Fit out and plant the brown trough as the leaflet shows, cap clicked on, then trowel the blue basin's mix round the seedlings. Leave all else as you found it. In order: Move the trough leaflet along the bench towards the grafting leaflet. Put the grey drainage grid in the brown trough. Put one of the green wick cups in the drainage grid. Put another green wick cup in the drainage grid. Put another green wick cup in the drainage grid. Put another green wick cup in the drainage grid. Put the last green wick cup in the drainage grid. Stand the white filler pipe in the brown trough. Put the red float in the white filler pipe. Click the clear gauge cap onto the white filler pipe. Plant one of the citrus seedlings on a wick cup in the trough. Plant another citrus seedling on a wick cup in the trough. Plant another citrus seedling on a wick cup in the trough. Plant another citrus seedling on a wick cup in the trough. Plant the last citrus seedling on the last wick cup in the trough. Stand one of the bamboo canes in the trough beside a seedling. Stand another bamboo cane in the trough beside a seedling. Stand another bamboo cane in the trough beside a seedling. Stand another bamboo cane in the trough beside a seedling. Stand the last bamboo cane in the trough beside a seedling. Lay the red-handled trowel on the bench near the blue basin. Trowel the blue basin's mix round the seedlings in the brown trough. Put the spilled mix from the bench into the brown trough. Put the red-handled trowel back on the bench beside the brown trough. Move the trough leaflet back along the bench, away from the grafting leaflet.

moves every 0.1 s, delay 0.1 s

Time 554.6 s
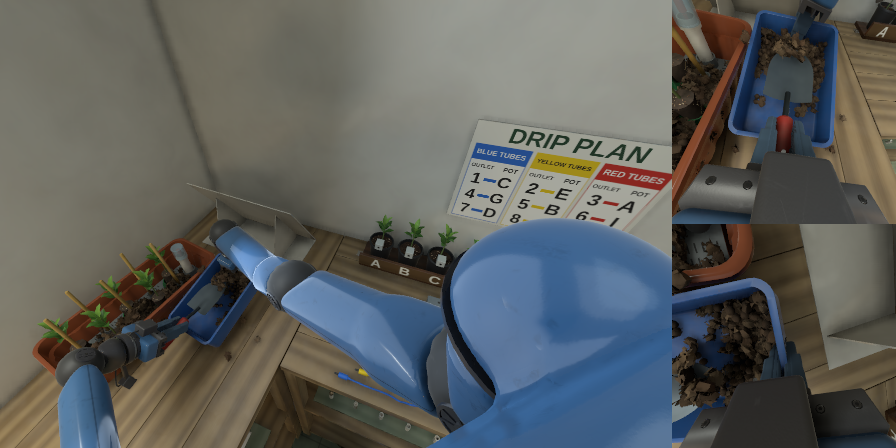C543 R421687403493596527547479586008e479611331 L392683352539558571588501452022e418640246

Re502523496 Le500517500
Re501523497 L501498500e500518500
R500498500e500521497 Le500517501
R500499500e500518498 L501499500e499515501
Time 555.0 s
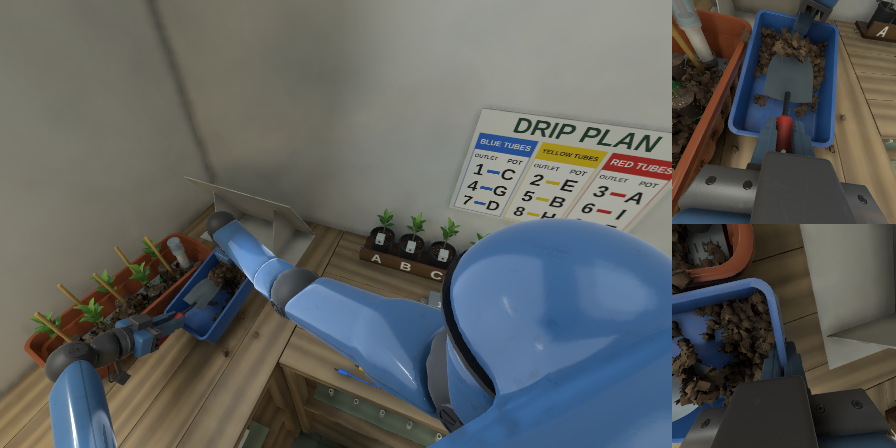C543 R421680403493596527547479586008e480614329 L392675352539559571588501452022e418640246

Re499514498 Le500513500
L500499499
R500499499e499506498 Le499504501
hold
